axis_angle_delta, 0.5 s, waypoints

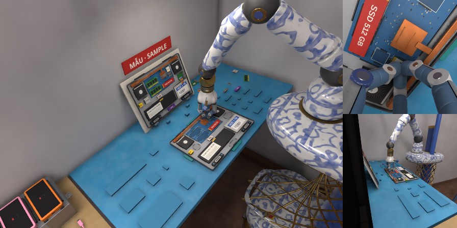R 477 139 28, 0 0 -100, 100 -1 0, 0, tips 0 -6 147, 6 4 147, -7 4 147. Base. Camera 4 794 775, 56 -49 -67, -74 -67 -12

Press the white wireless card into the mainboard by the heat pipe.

position: 0.0 -0.1 0.4; rotation: -0.62 0.77 0.13 0.3; gripper: 1.5; thumb: 0.0 -1.0 -0.1; index: 0.7 0.4 0.0; middle: -0.7 0.4 0.0
base: 0.0 0.0 0.0
